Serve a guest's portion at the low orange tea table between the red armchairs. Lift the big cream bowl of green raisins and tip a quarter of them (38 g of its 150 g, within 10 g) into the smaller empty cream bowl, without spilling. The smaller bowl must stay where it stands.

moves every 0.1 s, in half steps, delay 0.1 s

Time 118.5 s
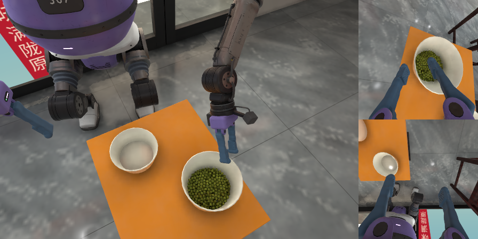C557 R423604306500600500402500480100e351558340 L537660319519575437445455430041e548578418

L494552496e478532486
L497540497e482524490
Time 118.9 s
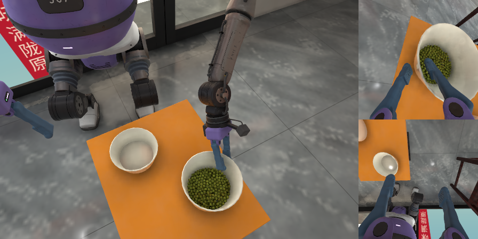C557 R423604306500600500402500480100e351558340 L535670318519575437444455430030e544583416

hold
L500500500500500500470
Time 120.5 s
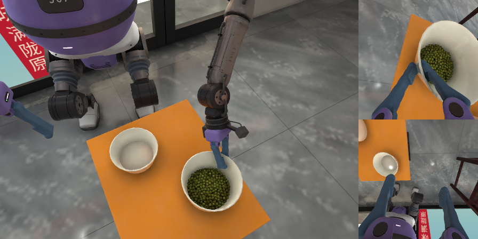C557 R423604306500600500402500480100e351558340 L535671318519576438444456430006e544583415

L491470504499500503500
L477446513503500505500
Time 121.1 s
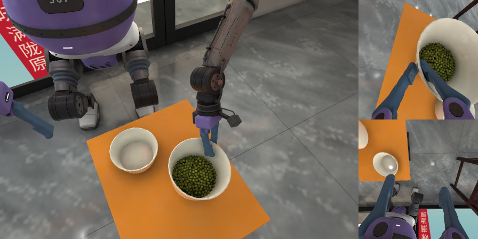C557 R423605306500600500402500480100e351558340 L520659326506585447449457425005e549574418

L404464551516506526500
L405462548514506525500
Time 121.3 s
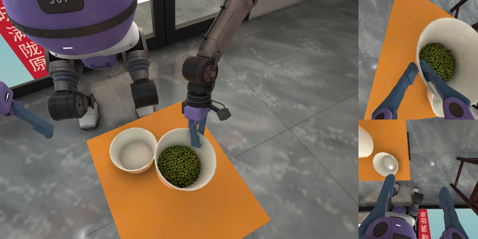C557 R423604306500600500402500480100e351558340 L512656330499587451451457424005e550573419

L404462549514504525500e505488502
L404464549514504525500e504488498
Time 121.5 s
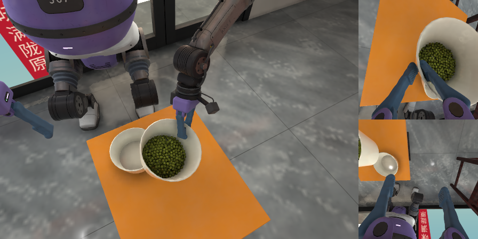C557 R423604306500600500402500480100e351558340 L499651337489590458454458422005e551571419

L402470550514506525500e500494496
L401478552516506526500
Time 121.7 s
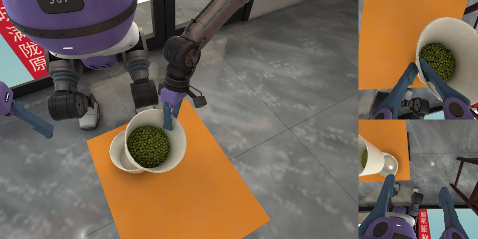C557 R423604306500600500402500480100e351558340 L489648342481591463456459420005e550570418

L399484553517506527500
L401488552517506527500
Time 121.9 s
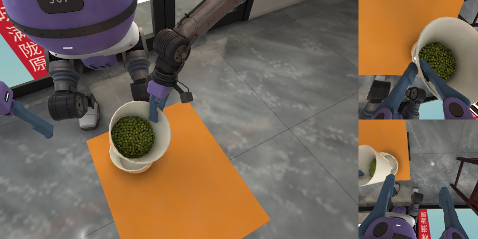C557 R423604306500600500402500480100e351558340 L480647347474591469458460419005e550571417

L404490551520508528500
L413490545520508530500
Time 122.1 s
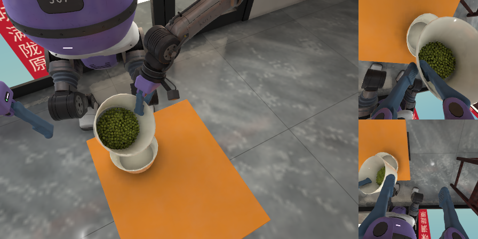C557 R423604306500600500402500480100e351558340 L467646354462590479460463416005e548574414

L425494537521506532500
L444498530521504532500e490514492
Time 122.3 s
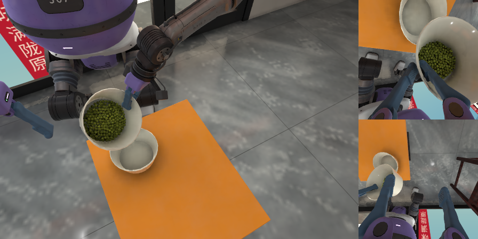C557 R423604306500600500402500480100e351558340 L458645358451587488461466414005e546576413

L464498519521504532500
L484498508521502532500
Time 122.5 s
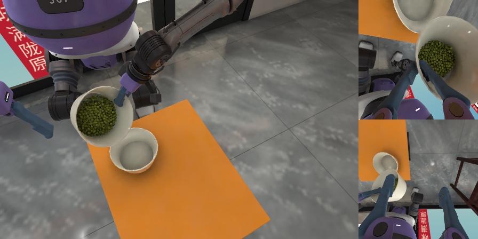C557 R423605306500600500402500480100e351558340 L454646360442581496464470412005e545577412

L497496499519500531500
L508492494517500527500
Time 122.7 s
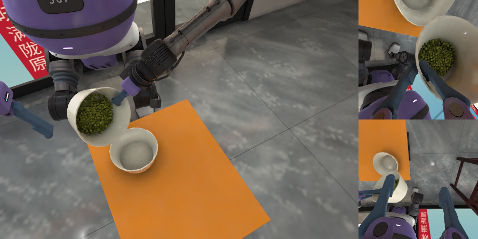C557 R423604306500600500402500480100e351558340 L453646360435576502466473410005e545579412

L512490492514500526500
L508490494513500523500
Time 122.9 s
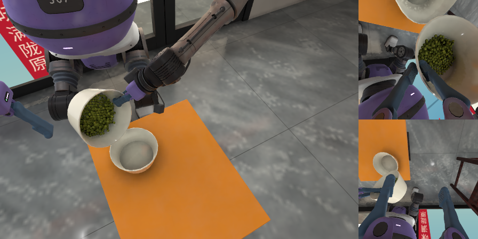C557 R423604306500600500402500480100e351558340 L455644359426567508469476408005e544582414

L505492497506500513500
hold
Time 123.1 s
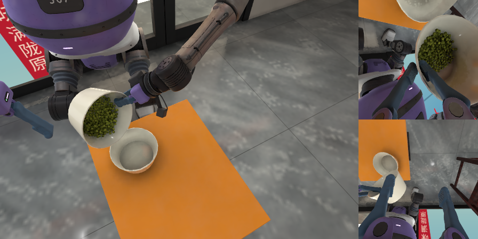C557 R423604306500600500402500480100e351558340 L455644359423563510470478407005e544582414

L502496499497500503500
hold
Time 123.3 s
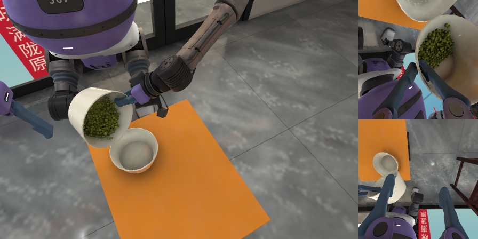C557 R423604306500600500402500480100e351558340 L455644359423563510470477407005e544583414

L500498500
hold
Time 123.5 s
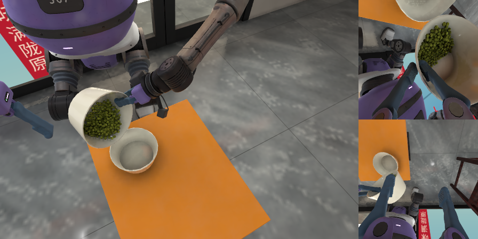C557 R423604306500600500402500480100e351558340 L456644359422562509470477407005e544583415

hold
hold
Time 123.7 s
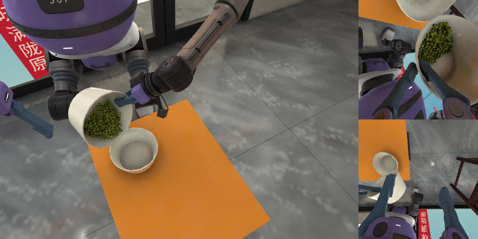C557 R423604306500600500402500480100e351558340 L455644359422562509470477407005e544583415

L501498502
hold
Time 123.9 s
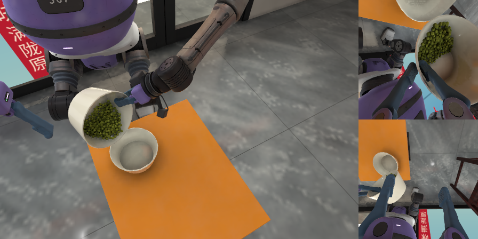C557 R423604306500600500402500480100e351558340 L455644359422562509470477407005e544583415

L500498500
hold
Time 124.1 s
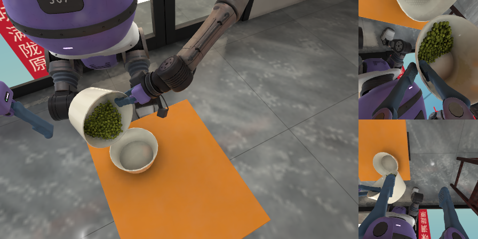C557 R423604306500600500402500480100e351558340 L456644359422562509470477407005e544583415

hold
hold
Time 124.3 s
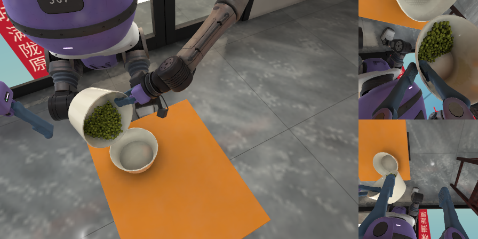C557 R423604306500600500402500480100e351558340 L455644359422562509470477407005e544583415

hold
hold
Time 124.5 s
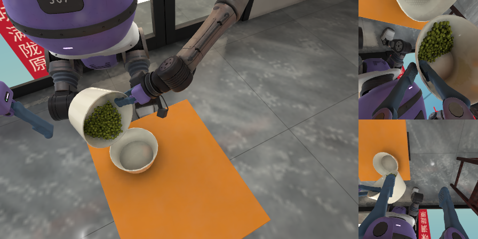C557 R423604306500600500402500480100e351558340 L455644359422562509470477407005e544583415

hold
L505496497500496509500
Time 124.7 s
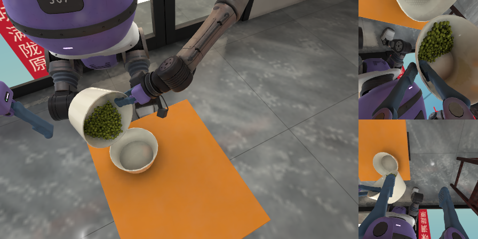C557 R423604306500600500402500480100e351558340 L455644359422562509470477407005e544583415

L511496495500494515500
L513498494500494515500
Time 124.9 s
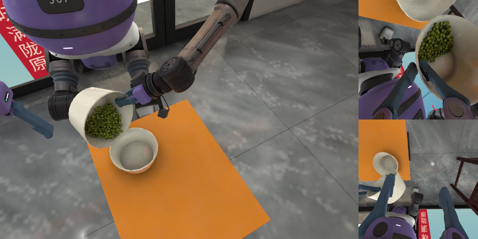C557 R423604306500600500402500480100e351558340 L457644359419558508474476406005e544584416

L514496491501494513500
L534496478
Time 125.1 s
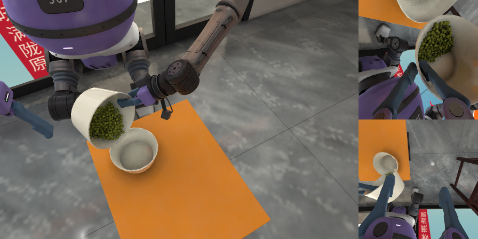C557 R423604306500600500402500480100e351558340 L458644358416554507477476406005e544585418

L546498470
L508498494
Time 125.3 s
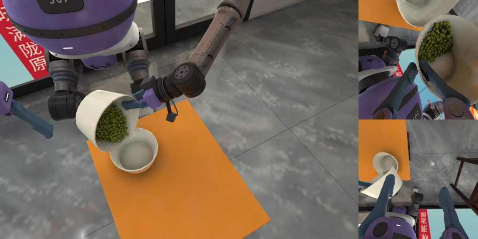C557 R423604306500600500402500480100e351558340 L463644354416554507477476406005e544585417

L463498524
L463498526
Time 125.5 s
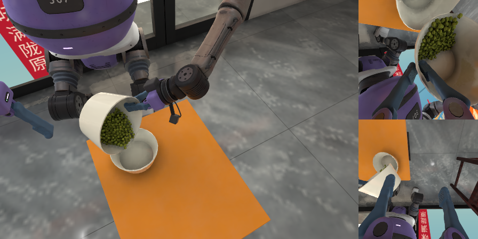C557 R423604306500600500402500480100e351558340 L460644357416554507477477405005e544585418

L487496510
hold
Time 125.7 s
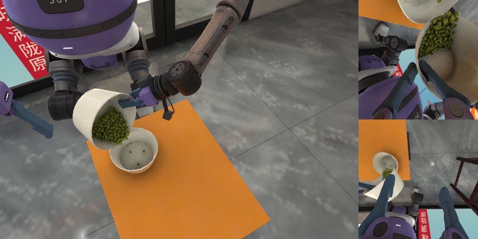C557 R423604306500600500402500480100e351558340 L458644358416554507477477406005e544585418

L500496500497500503500
hold
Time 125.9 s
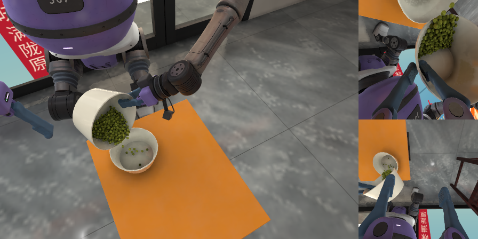C557 R423604306500600500402500480100e351558340 L458644358416554507477476406005e544585418

L500498500
hold
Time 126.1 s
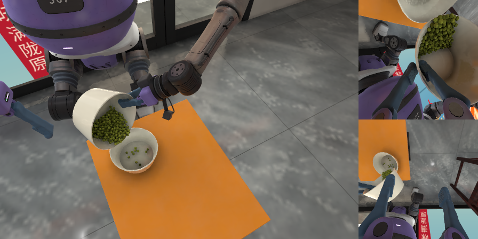C557 R423604306500600500402500480100e351558340 L458644358416554506477476406005e544585418

hold
hold
